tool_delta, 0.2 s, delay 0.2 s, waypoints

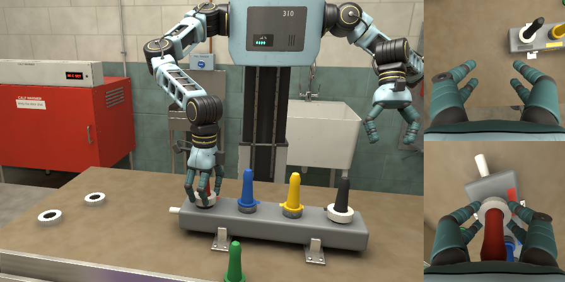R -17 387 728, 0 100 0, 46 0 89, 41, tips 19 -29 131, 19 29 131, -19 29 131, -19 -28 131. L 447 242 752, -7 90 -42, -95 6 29, 60, tips 19 38 131, 19 -38 131, -19 -38 131, -19 38 131. Base. Camera 493, 0 32 95, 100 0 0

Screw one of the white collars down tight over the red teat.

R500500500500501615485t499507499i500489498m500489498r500511498 L500501500499500501499t500500500i500500500m500499500r500501500 B500500500
